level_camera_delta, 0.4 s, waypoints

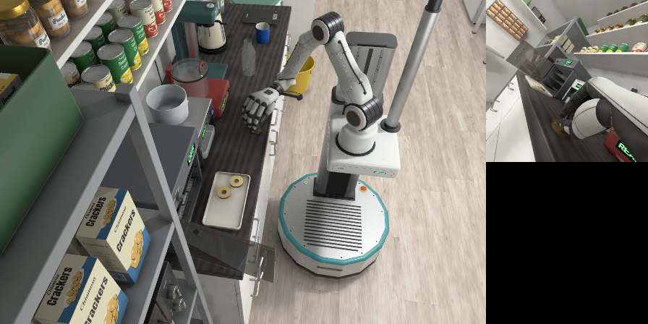R 6 1248 1244, -44 70 -56, -45 -71 -54, 2, tips 21 56 176, 29 79 178, 6 79 178, -18 79 173, -39 82 155. Camera 2177, -3 77 64, 100 4 0

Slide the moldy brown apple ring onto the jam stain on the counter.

R493482490500501501513t498486503r500501500
